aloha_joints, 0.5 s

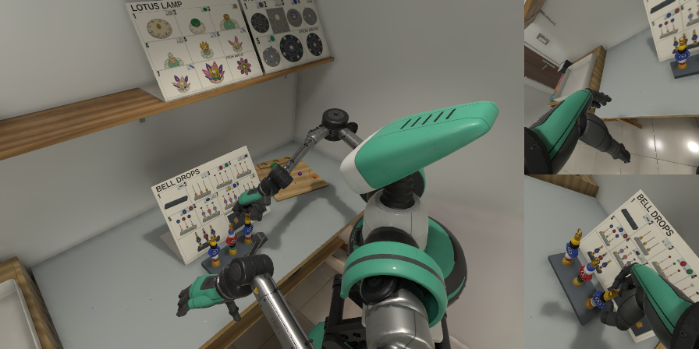R joints 115 50 -109 126 57 -70 83, 482 -107 134, 1 1 -100, 100 3 1, 14, tips 18 27 107, 17 67 108, 6 43 74, -10 40 66, -21 39 60. L joints 52 98 -27 136 81 -71 45, 415 299 231, -1 0 -100, -100 0 1, 96, tips 15 12 123, 21 -106 124, 4 -106 125, -13 -107 122, -28 -104 102. Torso joints 223. Base. Camera 180 654 883, 26 -78 -56, -95 -31 0
[0.907, 1.704, -0.467, 2.376, 1.407, -1.238, 0.791, 1.00, 0.015, 0.012, 0.123, 0.021, -0.106, 0.124, 0.004, -0.106, 0.125, -0.013, -0.107, 0.122, -0.028, -0.104, 0.102, 2.012, 0.874, -1.909, 2.197, 0.992, -1.214, 1.446, 0.14, 0.018, 0.027, 0.107, 0.017, 0.067, 0.108, 0.006, 0.043, 0.074, -0.010, 0.040, 0.066, -0.021, 0.039, 0.060, 0.223, 0.000, 0.000, 0.000]

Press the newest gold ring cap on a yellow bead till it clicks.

[0.907, 1.704, -0.467, 2.376, 1.408, -1.238, 0.791, 1.00, 0.015, 0.012, 0.123, 0.021, -0.106, 0.124, 0.004, -0.106, 0.125, -0.013, -0.107, 0.122, -0.028, -0.104, 0.102, 2.011, 0.874, -1.909, 2.197, 0.990, -1.213, 1.446, 0.06, 0.018, 0.031, 0.107, 0.018, 0.060, 0.108, 0.006, 0.043, 0.074, -0.010, 0.040, 0.066, -0.021, 0.039, 0.060, 0.223, 0.000, 0.000, 0.000]
